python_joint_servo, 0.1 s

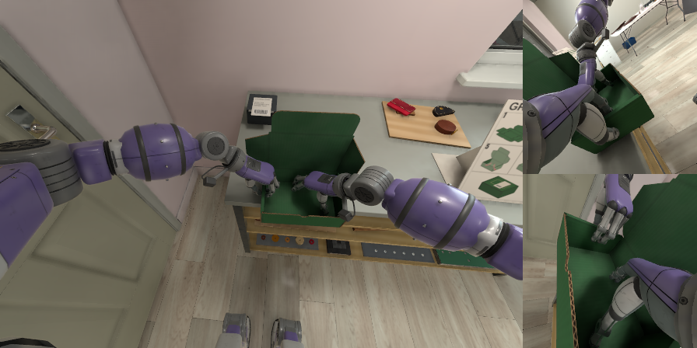R joints 52 49 -69 101 53 -36 -2, 428 -118 814, 3 3 -100, 62 78 4, 96, tips 16 -17 120, 24 105 124, 7 107 125, -10 41 66. L joints 74 39 -89 91 -78 39 123, 417 28 852, 1 -13 -99, -1 99 -13, 11, tips 16 -32 124, 23 -58 124, 6 -58 124, -10 -44 56. Torso joints 499. Base. Head 5 55. Camera 117 7 1382, 57 5 -82, 9 -100 0
right.servo_j([0.907, 0.855, -1.199, 1.759, 0.933, -0.627, -0.043])
right.gripper.move(0.096)
right.move_thumb(0.016, -0.017, 0.120)
right.move_index(0.024, 0.105, 0.124)
right.move_middle(0.007, 0.107, 0.125)
right.move_ring(-0.010, 0.041, 0.066)
left.servo_j([1.294, 0.677, -1.551, 1.584, -1.367, 0.677, 2.154])
left.gripper.move(0.011)
left.move_thumb(0.016, -0.032, 0.124)
left.move_index(0.023, -0.058, 0.124)
left.move_middle(0.006, -0.058, 0.124)
left.move_ring(-0.010, -0.044, 0.056)
torso.move(0.499)
base.move(0.000, 0.000, 0.000)
head.move(0.094, 0.966)

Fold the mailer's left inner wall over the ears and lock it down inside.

right.servo_j([0.913, 0.842, -1.212, 1.739, 0.942, -0.658, -0.048])
right.gripper.move(0.093)
right.move_thumb(0.015, -0.016, 0.121)
right.move_index(0.023, 0.106, 0.124)
right.move_middle(0.008, 0.097, 0.128)
left.servo_j([1.311, 0.668, -1.562, 1.585, -1.383, 0.687, 2.188])
left.gripper.move(0.026)
left.move_thumb(0.016, -0.023, 0.124)
left.move_index(0.023, -0.069, 0.125)
left.move_middle(0.006, -0.069, 0.124)
left.move_ring(-0.010, -0.042, 0.060)
head.move(0.091, 0.965)
